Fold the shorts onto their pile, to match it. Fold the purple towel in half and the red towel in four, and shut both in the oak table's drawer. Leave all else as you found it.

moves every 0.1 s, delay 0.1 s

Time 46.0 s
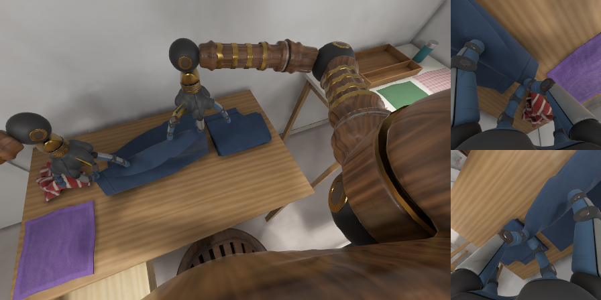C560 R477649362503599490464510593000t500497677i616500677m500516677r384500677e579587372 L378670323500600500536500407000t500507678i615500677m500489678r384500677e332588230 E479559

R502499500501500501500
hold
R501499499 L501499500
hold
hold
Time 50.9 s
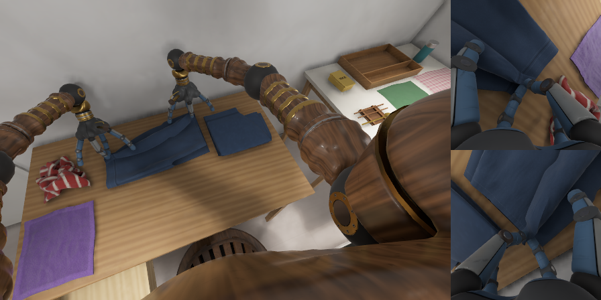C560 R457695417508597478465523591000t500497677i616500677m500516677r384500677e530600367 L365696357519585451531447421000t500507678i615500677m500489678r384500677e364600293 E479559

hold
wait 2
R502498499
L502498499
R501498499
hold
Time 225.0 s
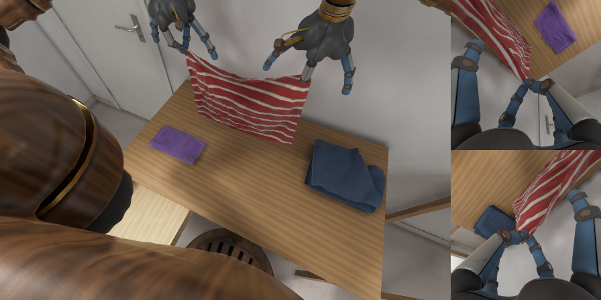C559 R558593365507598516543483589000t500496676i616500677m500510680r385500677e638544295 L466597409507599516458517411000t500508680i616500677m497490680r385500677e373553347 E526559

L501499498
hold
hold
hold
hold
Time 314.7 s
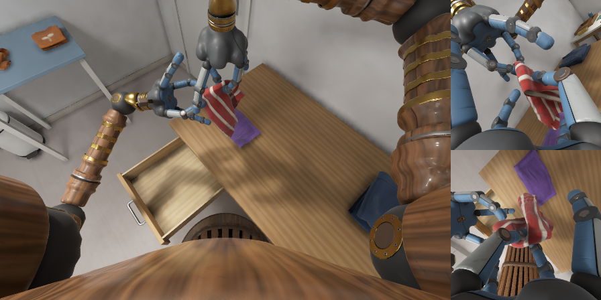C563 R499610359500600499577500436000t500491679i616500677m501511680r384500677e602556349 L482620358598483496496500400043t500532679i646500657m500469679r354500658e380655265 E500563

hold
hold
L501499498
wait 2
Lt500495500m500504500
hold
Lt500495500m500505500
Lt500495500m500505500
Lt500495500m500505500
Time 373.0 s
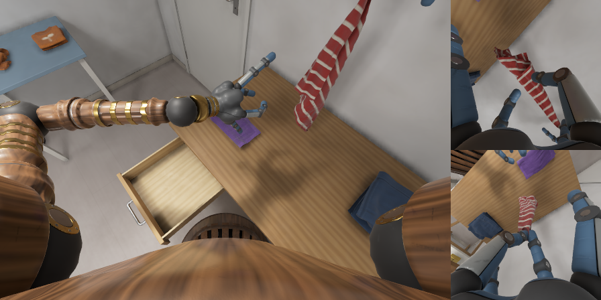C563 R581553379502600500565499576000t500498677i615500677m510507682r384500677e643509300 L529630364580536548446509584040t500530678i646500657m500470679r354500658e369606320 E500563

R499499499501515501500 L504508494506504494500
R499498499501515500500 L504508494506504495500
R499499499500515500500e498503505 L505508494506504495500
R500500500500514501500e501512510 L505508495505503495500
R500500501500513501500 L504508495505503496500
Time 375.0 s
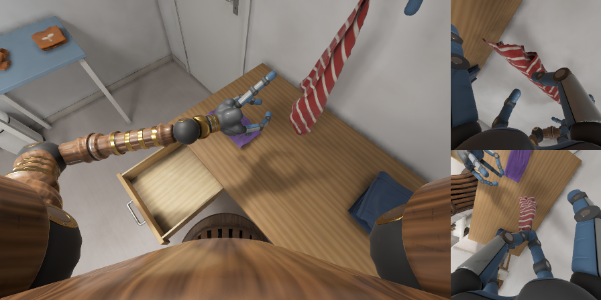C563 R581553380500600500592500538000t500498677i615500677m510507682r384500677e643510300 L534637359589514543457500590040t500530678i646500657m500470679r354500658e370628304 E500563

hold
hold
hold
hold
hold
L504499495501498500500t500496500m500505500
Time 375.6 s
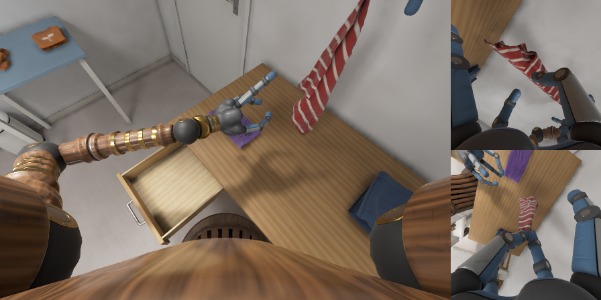C563 R581553380500600500592500538000t500498677i615500677m510507682r384500677e643510300 L534637359589514543457500590040t500530678i646500657m500470679r354500658e370628304 E500563

L509499491501496499500
L514499486501493499500t500496500
L518498483502491499500t500494497i498500501m500510495r502500502
L522498481502489499500t500499500i499500500m500501500r499500500
L523498482502488498500t500497498i499500501m500507497r502500502
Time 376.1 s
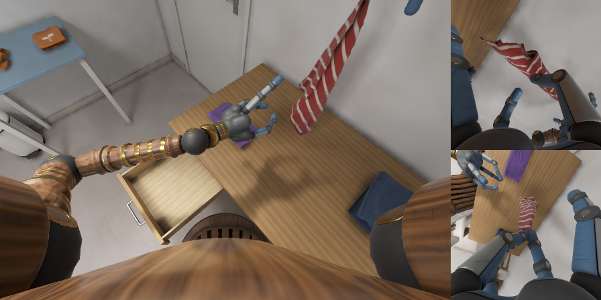C563 R581553380500600499592500538000t500498677i615500677m510507682r384500677e643510300 L540637355585512551448499586028t500524678i645500658m500477678r354500658e379641297 E500563

L522497483502487498500t500492496i495500505m500512494r505500504
R499499499 L521498485502487498500t500501502i501500499m500496502r500500499
L520498486502488498500m500492504r496500496
L519498488502488498500r497500497
L518498490502487498500i505500496r497500497
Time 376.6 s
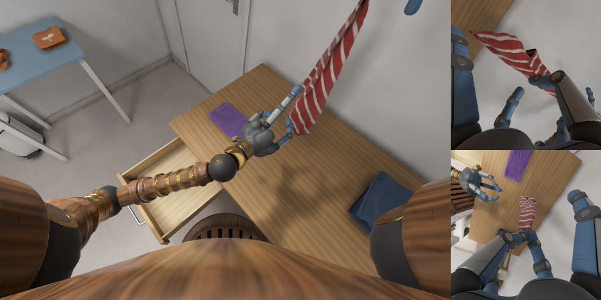C563 R581553380500600499592500538000t500498677i615500677m510507682r384500677e642510301 L552636347571508570430498572024t500523678i642500661m500479677r360500663e405664280 E500563

L516499492502487498500t500501500
L515498494502487499500r493500494
L514499495502487499500
L514499496502488498500r493500494
L513498497502488498500e541505474
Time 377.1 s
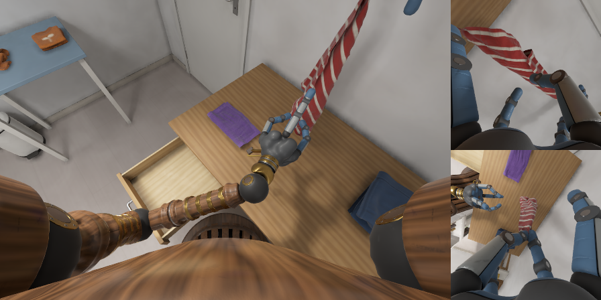C563 R581553380500600499592500538000t500498677i615500677m510507682r384500677e642510301 L560635345553503585415498553029t500525679i645500659m500476679r358500661e430674263 E500563

L511499500502487498500e542503471
L510500501502488498500e543501466
L509500503502488498500e544499463
L508499504502488498500e545496465
L509500505502489499500e545492468
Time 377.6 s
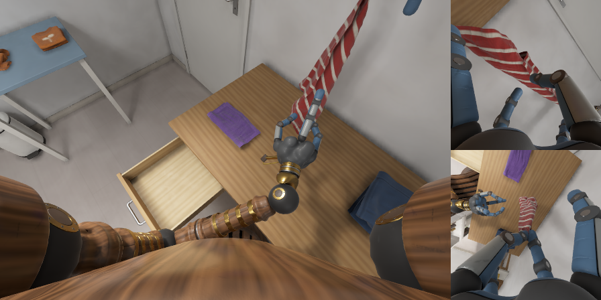C563 R581553380500600499592500538000t500498677i615500677m510507682r384500677e642510301 L566635346532498595405499532029t500525679i645500659m500476679r354500658e453675247 E500563

L508499511501489500500e545489472
L510499516501490500500
L510499521500491499500
L510499523500492499500
L509499522500493500500
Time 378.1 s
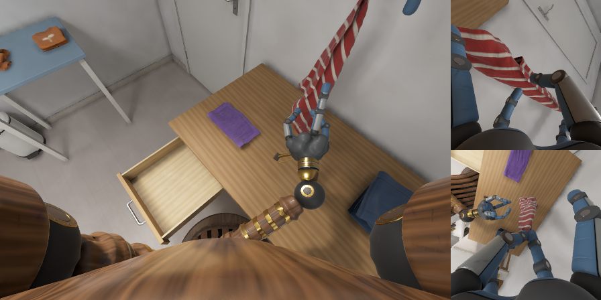C563 R580553381500600499592500538000t500498677i615500677m510507682r384500677e642510302 L571635354512497599401500512029t500525679i645500659m500476679r354500658e477669232 E500563

L507499518500494500500
L504499513500496500500
L501499506
hold
hold
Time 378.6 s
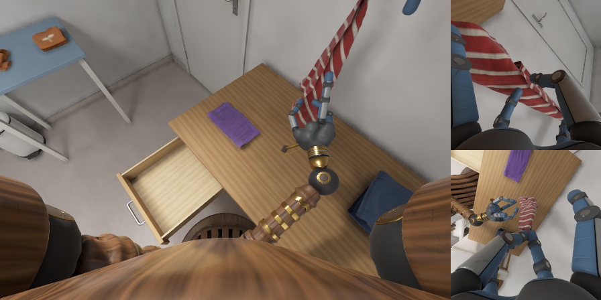C563 R580553381500600499592500538000t500498677i615500677m510507682r384500677e641509301 L574635363502497600400499502029t500525679i645500659m500476679r354500658e492662231 E500563

hold
hold
hold
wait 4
L498499500
L497499502
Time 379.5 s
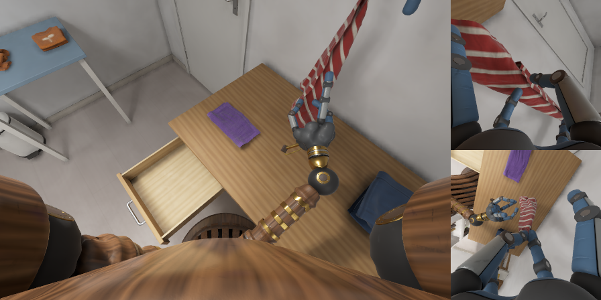C563 R580553381500600500592500538000t500498677i615500677m510507682r384500677e642509301 L574635363503497600400499503029t500525679i645500659m500476679r354500658e492662231 E500563

L495499504
L495499505
L495499506500500499500
L495499507
L495499507
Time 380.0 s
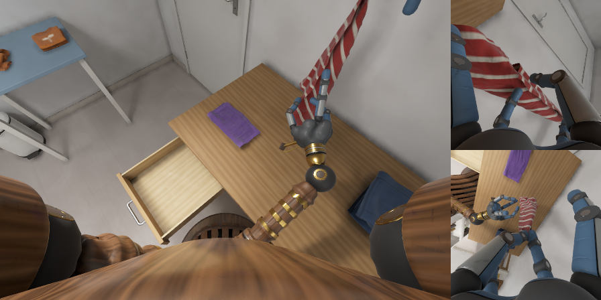C563 R580553381500600500592500538000t500498677i615500677m510507682r384500677e642509301 L573635366502497600400500502029t500525679i645500659m500476679r354500658e492663232 E500563

L496499507
L497499507
L498499507
L498499507e503499507
L499499507
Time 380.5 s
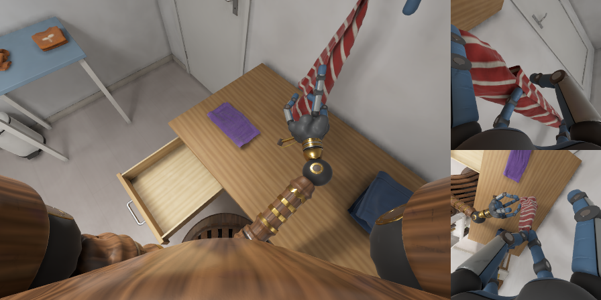C563 R580553381500600500592500538000t500498677i615500677m510507682r384500677e642509301 L571635370502497600400500502029t500525679i645500659m500476679r354500658e493662233 E500563

L500500507
L500499506
L500499504
L500499502
L499499501
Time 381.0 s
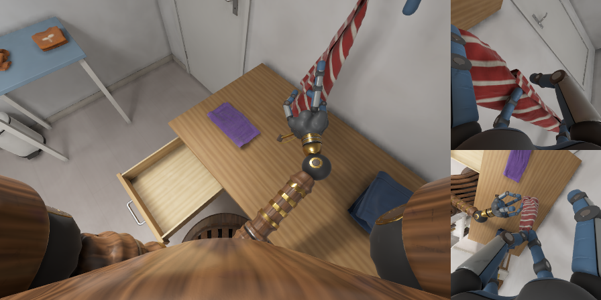C563 R580553380500600500592500538000t500498677i615500677m510507682r384500677e641509301 L572635374502497600400500502029t500525679i645500659m500476679r354500658e495661236 E500563

hold
hold
hold
hold
hold
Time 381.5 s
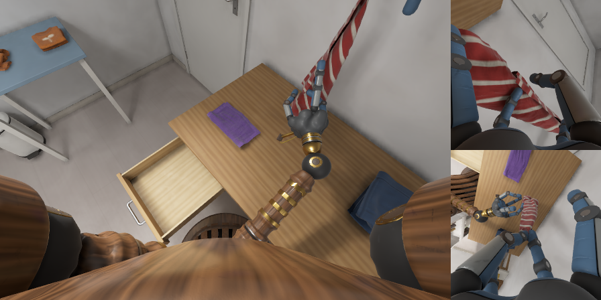C563 R580553380500600500592500538000t500498677i615500677m510507682r384500677e642509301 L572635375502497600400500502029t500525679i645500659m500476679r354500658e495661236 E500563

hold
hold
hold
hold
hold
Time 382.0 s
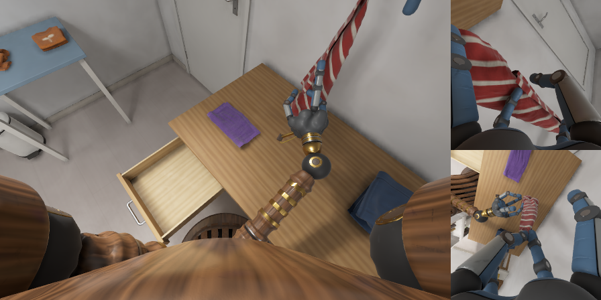C563 R580553380500600500592500538000t500498677i615500677m510507682r384500677e641509301 L572635375502497600400500502029t500525679i645500659m500476679r354500658e495661236 E500563

hold
hold
hold
L501499499
L503499499
L505499498
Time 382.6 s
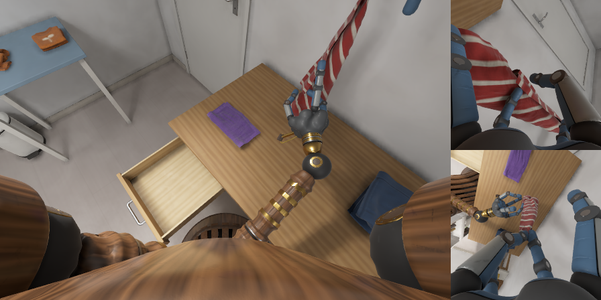C563 R580553380500600500592500538000t500498677i615500677m510507682r384500677e642509301 L572635375502497600400500502029t500525679i645500659m500476679r354500658e495661236 E500563

L506499498
L507499498
L507499498
L506499498
L504499498
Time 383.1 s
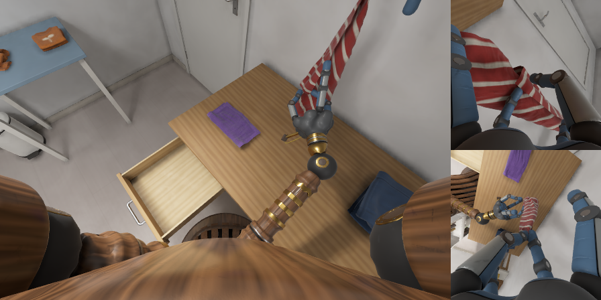C563 R580553380500600500592500538000t500498677i615500677m510507682r384500677e641509301 L576635375502497600400500502029t500525679i645500659m500476679r354500658e498659236 E500563

hold
L500499499
hold
hold
hold
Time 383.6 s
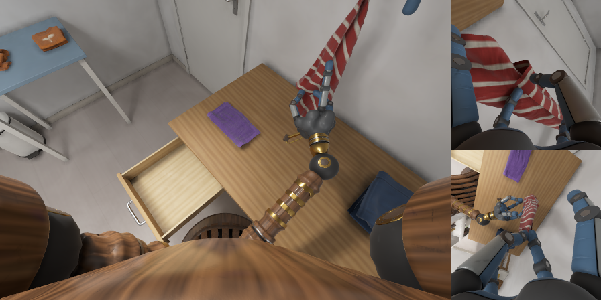C563 R580553380500600500592500538000t500498677i615500677m510507682r384500677e641509301 L578635375502497600400500502029t500525679i645500659m500476679r354500658e499659236 E500563

hold
hold
hold
hold
hold
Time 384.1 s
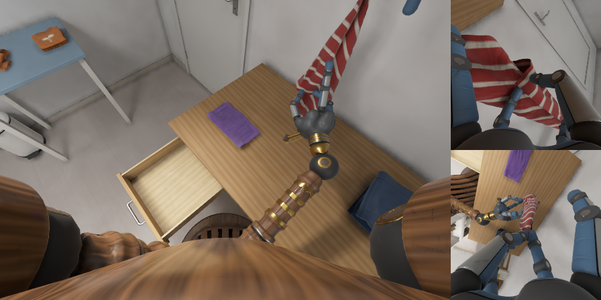C563 R580553380500600500592500538000t500498677i615500677m510507682r384500677e641509301 L578635375502497600400500502029t500525679i645500659m500476679r354500658e499659236 E500563

hold
hold
hold
hold
hold
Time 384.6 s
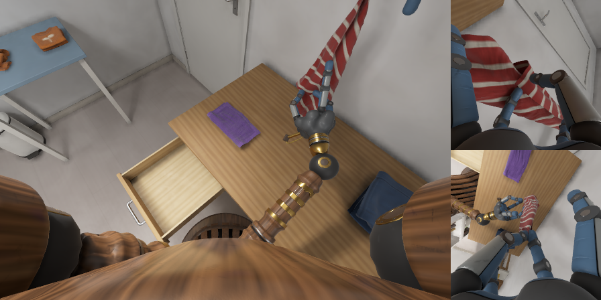C563 R580553380500600500592500538000t500498677i615500677m510507682r384500677e641509301 L578635375502497600400500502029t500525679i645500659m500476679r354500658e499659236 E500563

hold
hold
hold
hold
hold
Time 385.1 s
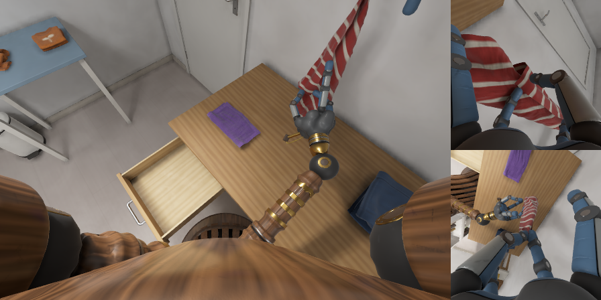C563 R580553380500600500592500538000t500498677i615500677m510507682r384500677e641509301 L578635375502497600400500502029t500525679i645500659m500476679r354500658e499659236 E500563

hold
hold
hold
hold
hold
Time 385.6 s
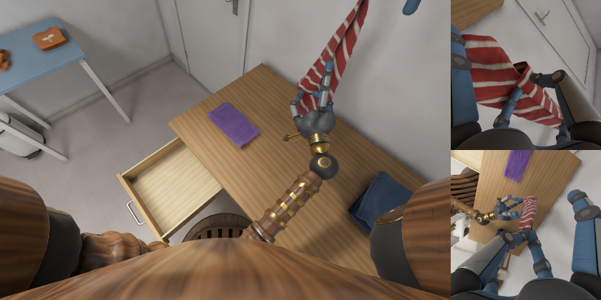C563 R580553380500600500592500538000t500498677i615500677m510507682r384500677e641509301 L578635375502497600400500502029t500525679i645500659m500476679r354500658e499659236 E500563

hold
hold
hold
hold
hold
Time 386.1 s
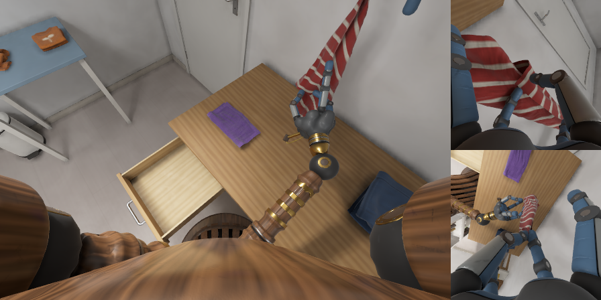C563 R580553380500600500592500538000t500498677i615500677m510507682r384500677e641509301 L578635375502497600400500502029t500525679i645500659m500476679r354500658e499659236 E500563

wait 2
L498499498
L497499496501501500500t500501500m500499500
L495500494501503500500
L493500491500505499500m500499500
L491499489500507500500
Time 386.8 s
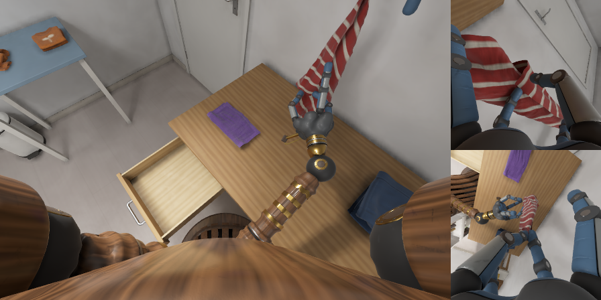C563 R580553380500600499592500538000t500498677i615500677m510507682r384500677e641509301 L576636373506496600400500506031t500526679i645500659m500475679r354500658e497660235 E500563

L491499489500508500500
L491500490500508500500t500502500m500498500
L493499493500509500500
L495499496500510500500m500498500
L496499497500510500500
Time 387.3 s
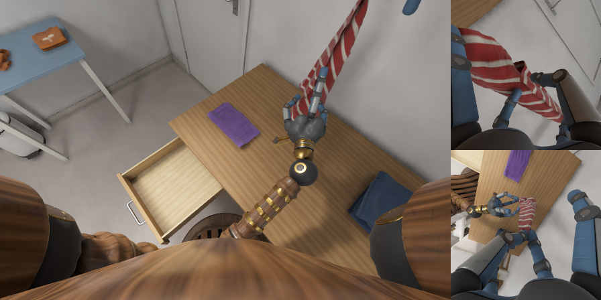C563 R580553381500600500592500538000t500498677i615500677m510507682r384500677e642509301 L573636368522497598402500522034t500527679i645500659m500473679r354500658e483667235 E500563

L495499498501510500500
L495499498501510500500
L495499498500510500500
L496499498500510500500
L496499499500510500500
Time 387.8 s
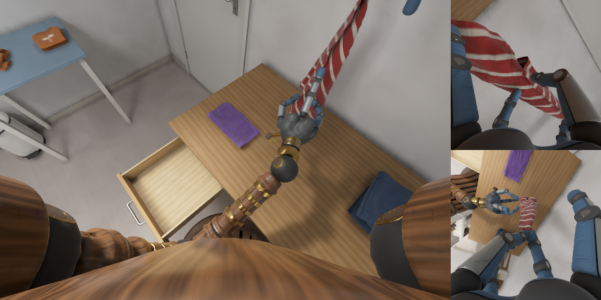C563 R580553380500600500592500538000t500498677i615500677m510507682r384500677e642510301 L572636367540496592408500540035t500528679i645500659m500472679r354500658e469672240 E500563

L495499500500511500500
L494499500500511500500
L494499501500510500500
L495499501500510500500
L494500501501510500500
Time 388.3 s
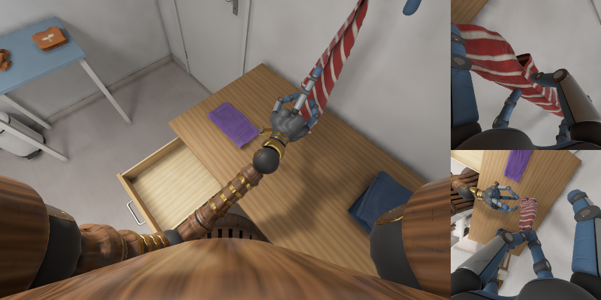C563 R580553380500600500592500538000t500498677i615500677m510507682r384500677e642510301 L571635368556497583417500556035t500528679i645500659m500472679r354500658e456675248 E500563

L494500501501510499500
L494500501500510500500
L495499501500509500500
L496499501500507500500
L496499500500505500500
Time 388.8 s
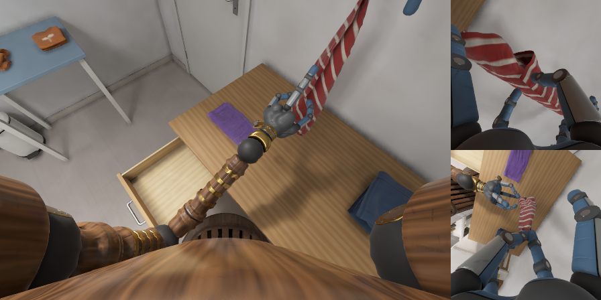C563 R581553380500600500592500538000t500498677i615500677m510507682r384500677e642510301 L569636369570496572428500570035t500528679i645500659m500472679r354500658e449675252 E500563

hold
hold
hold
hold
hold
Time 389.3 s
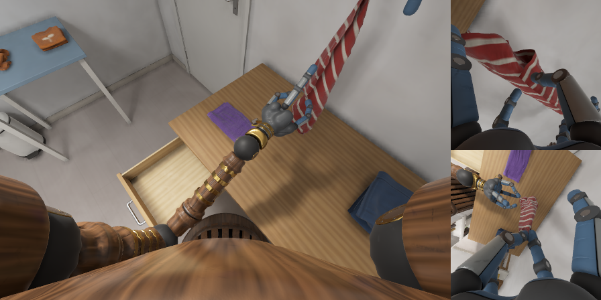C563 R581553380500600500592500538000t500498677i615500677m510507682r384500677e642510301 L569635369572496569431500572035t500528679i645500659m500472679r354500658e448675252 E500563

hold
hold
hold
hold
hold
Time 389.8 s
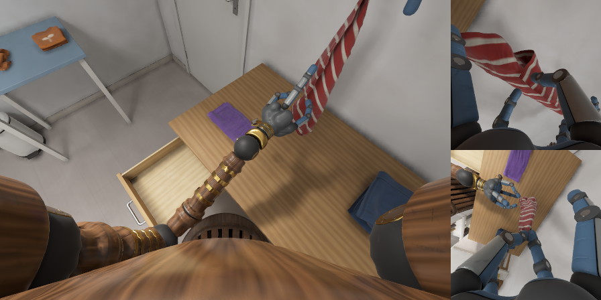C563 R581553380500600500592500538000t500498677i615500677m510507682r384500677e642510301 L569635369572497569431500572035t500528679i645500659m500472679r354500658e448675252 E500563

hold
hold
hold
hold
hold
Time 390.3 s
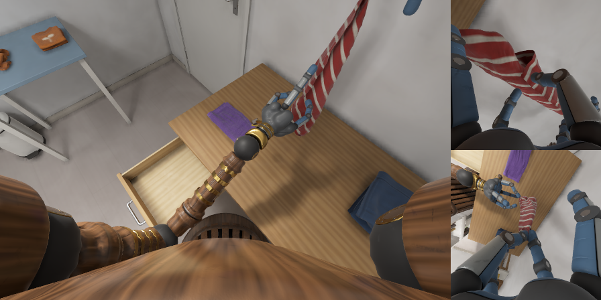C563 R581553380500600500592500538000t500498677i615500677m510507682r384500677e642510301 L569635369572497569431500572035t500528679i645500659m500472679r354500658e448675252 E500563

hold
hold
hold
hold
hold
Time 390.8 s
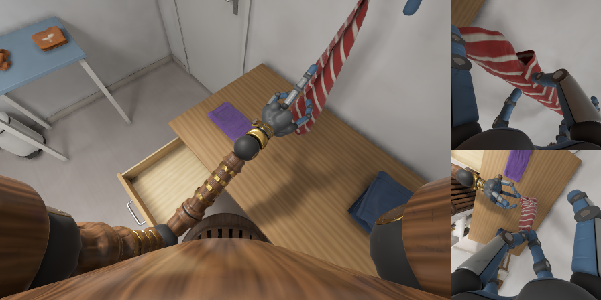C563 R581553380500600500592500538000t500498677i615500677m510507682r384500677e642510301 L569635369572497569431500572035t500528679i645500659m500472679r354500658e448675252 E500563

hold
hold
hold
hold
hold
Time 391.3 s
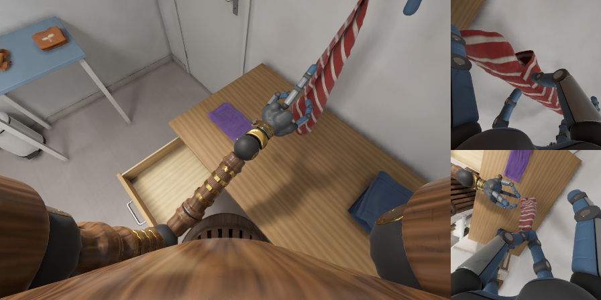C563 R581553380500600500592500538000t500498677i615500677m510507682r384500677e642510301 L569635369572497569431500572035t500528679i645500659m500472679r354500658e448675252 E500563

hold
hold
hold
hold
hold
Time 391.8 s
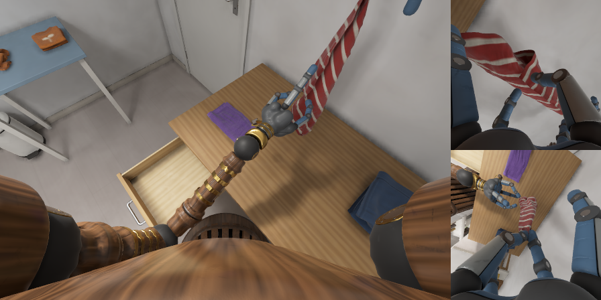C563 R581553380500600500592500538000t500498677i615500677m510507682r384500677e642510301 L569635369572497569431500572035t500528679i645500659m500472679r354500658e448675252 E500563

hold
hold
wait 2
L500499501500501500500t500498500i501500499m500502500
L501500503500503500500t500497498m500504498
L502500504500505500500t500491496i498500501m500512494r503500503
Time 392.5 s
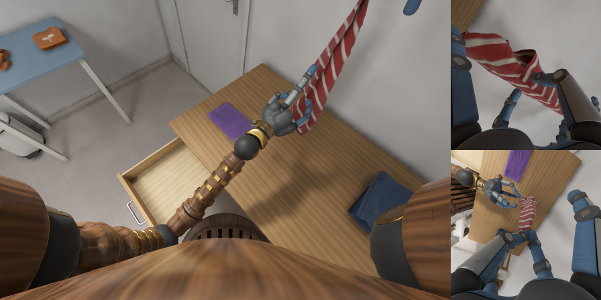C563 R581553380500600500592500538000t500498677i615500677m510507682r384500677e642510301 L569635369572497569431500572035t500527679i645500659m500473679r354500658e449675252 E500563

L503500505500506500500t500498499i502500498m500503499r501500500
L504499507500506500500t500495498i500500499m500508497r502500502
L505498508500507500500t500491496i498500501m500513494r506500505
L505498507500507500500t500504502i505500495m500495503r498500498
L504498506500506499500i510500491m500490505
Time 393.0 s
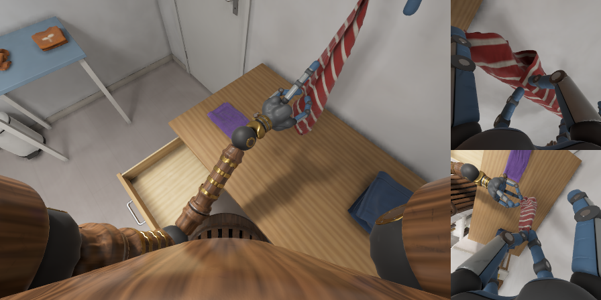C563 R581553380500600500592500538000t500498677i615500677m510507682r384500677e642510301 L572636373580497561439500580013t500518675i638500664m500485674r357500660e458674251 E500563

L503498505500505499500t500508504
L501498503501504500500
Li505500496
L500500499
Li501500499
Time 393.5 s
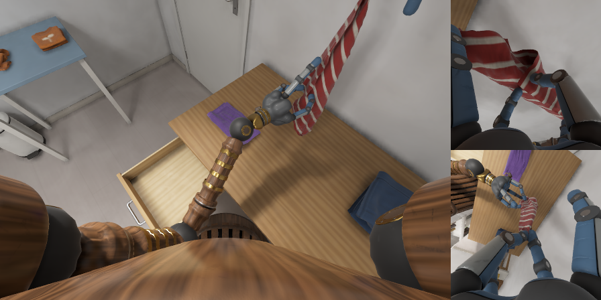C563 R580553380500600500592500538000t500498677i615500677m510507682r384500677e642509301 L574635376584496554446500584030t500525679i645500659m500475679r354500657e465673253 E500563

L499499499
hold
hold
hold
hold
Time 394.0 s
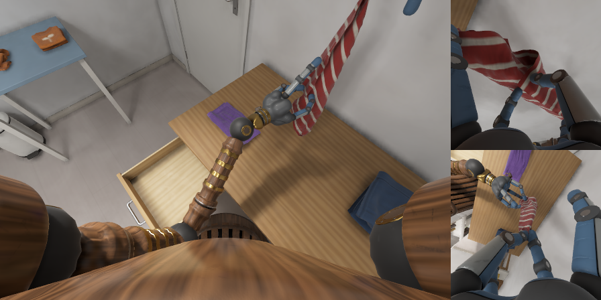C563 R580553380500600500592500538000t500498677i615500677m510507682r384500677e642509301 L574635376584496554446500584030t500525679i646500657m500475679r354500657e465673253 E500563

hold
hold
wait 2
Lt500497500m500502500
Lt500495500m500504500
Lt500495500m500505500
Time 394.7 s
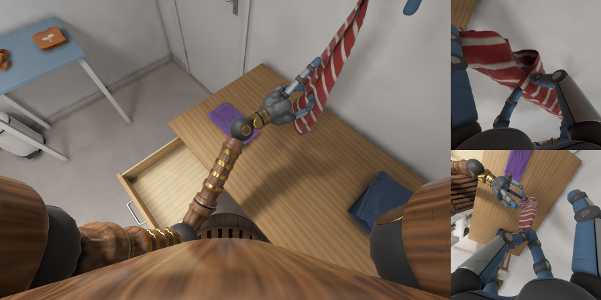C563 R580553380500600500592500538000t500498677i615500677m510507682r384500677e642510301 L574635376584496554446500584029t500525679i646500657m500475679r354500657e465673253 E500563

Lt500495500m500505500
Lt500495500m500505500
Lt500495500m500505500
Lt500495500m500505500
Lt500495500m500505500
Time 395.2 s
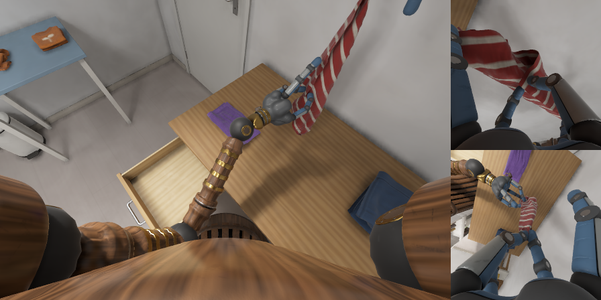C563 R580553380500600500592500538000t500498677i615500677m510507682r384500677e642510301 L574635376584496554446500584014t500516679i646500657m500482679r354500657e465673253 E500563

Lt500495500m500506500
Lt500495500m500506500
Lt500495500m500506500
Lt500494500m500507501
Lt500493500m500508500
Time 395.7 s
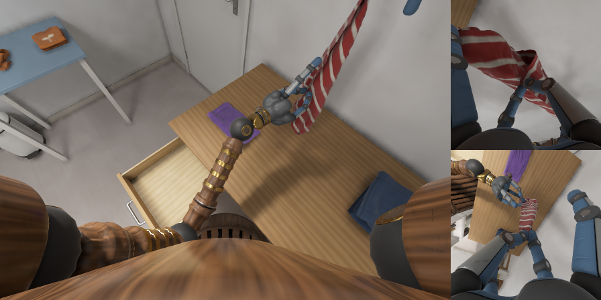C563 R580553380500600500592500538000t500498677i615500677m510507682r384500677e642510301 L574635376584496554446500584000t500509680i646500657m500489680r354500657e465673253 E500563

Lt500493499m500509498
Lt500482488i497500503m500529484r504500503
Lt500469476i493500506m500549465r507500506
Lt500460466i493500506m500560448r508500506
Lt500462468i492500506r508500506
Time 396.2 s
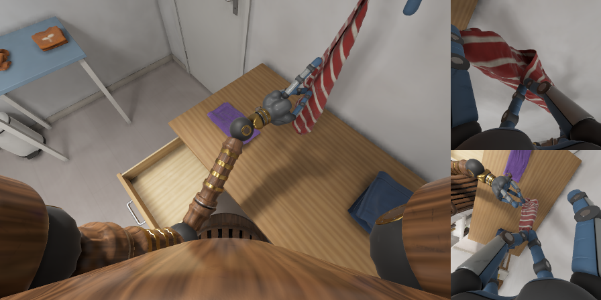C563 R580553380500600500592500538000t500498677i615500677m510507682r384500677e642510301 L574635376584496554446500584000t500507680i643500660m500493682r358500660e465673253 E500563

Lt500462469i492500506r508500506
Li492500506r508500505
Li492500505r508500505
Lt500463470i492500505r508500505
Li493500504r508500504
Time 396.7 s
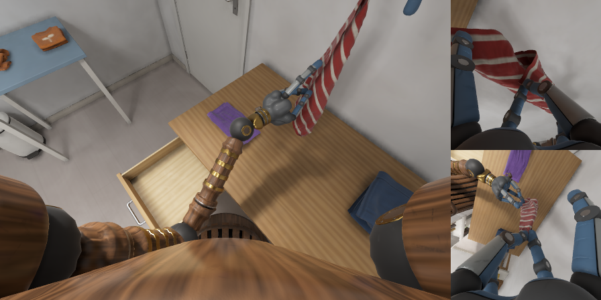C563 R580553380500600500592500538000t500498677i615500677m510507682r384500677e642510301 L574635376584496554446500584000t500505679i631500669m497493683r370500669e465673253 E500563

Li492500504r508500504
Lr507500504
Li494500503
Li494500503r505500503
hold
